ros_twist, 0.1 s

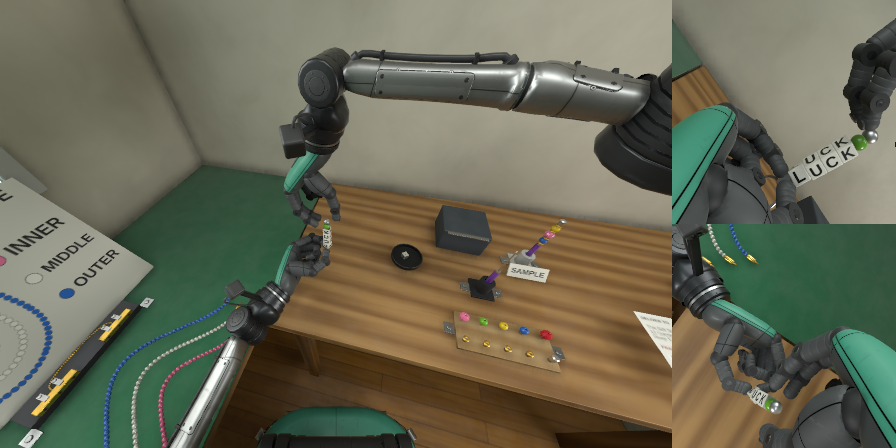R 448 22 988, -11 -42 -90, 26 86 -44, 29, tips 15 25 125, 24 69 126, 7 69 125, -10 40 66, -22 39 59. L 452 12 892, 26 -95 19, -97 -26 0, 0, tips 18 -36 106, 19 -55 108, 7 -44 66, -10 -42 59, -21 -40 53. Base. Head 0 38. Camera 148 0 1281, 69 0 -72, 0 -100 0

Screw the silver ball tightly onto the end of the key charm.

right_twist: {linear: {x: -0.014, y: -0.006, z: -0.006}, angular: {x: -0.04, y: 0.01, z: 1.98}}
right_gripper: {position: 0.029}
right_thumb: {thumb_x: 0.000, thumb_y: 0.000, thumb_z: 0.000}
right_index: {index_x: 0.000, index_y: 0.000, index_z: 0.000}
right_middle: {middle_x: 0.000, middle_y: 0.000, middle_z: 0.000}
right_ring: {ring_x: 0.000, ring_y: 0.000, ring_z: 0.000}
right_little: {little_x: 0.000, little_y: 0.000, little_z: 0.000}
left_twist: {linear: {x: 0.000, y: 0.000, z: 0.000}, angular: {x: 0.00, y: 0.00, z: 0.00}}
left_gripper: {position: 0.000}
left_thumb: {thumb_x: 0.000, thumb_y: 0.000, thumb_z: 0.000}
left_index: {index_x: 0.000, index_y: 0.000, index_z: 0.000}
left_middle: {middle_x: 0.000, middle_y: 0.000, middle_z: 0.000}
left_ring: {ring_x: 0.000, ring_y: 0.000, ring_z: 0.000}
left_little: {little_x: 0.000, little_y: 0.000, little_z: 0.000}
cmd_vel: {linear: {x: 0.000, y: 0.000}, angular: {z: 0.00}}
head: {pan: 0.00, tilt: 0.00}
